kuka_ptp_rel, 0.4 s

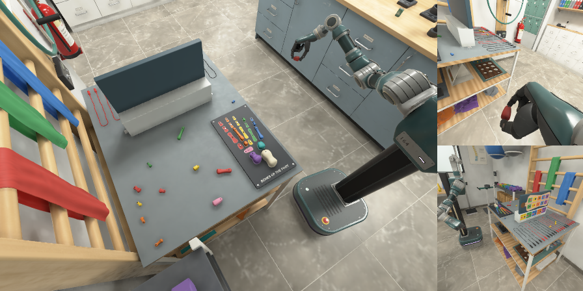R joints 140 142 -84 76 76 -87 -16, 79 -705 874, 30 28 -91, 67 -74 -1, 17, tips 16 23 124, 16 67 126, 7 43 68, -9 41 60, -21 41 55. Torso joints 638. Base. Camera 824 108 1692, -15 -46 -88, -94 34 -2

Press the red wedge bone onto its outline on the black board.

PTP_REL {A1 -0.01, A2 -0.01, A3 0.04, A4 -0.09, A5 0.03, A6 -0.01, A7 -0.07}
GRIP(2.1)
SET_base({forward 66.5, left 87.7, turn_left -11.48})
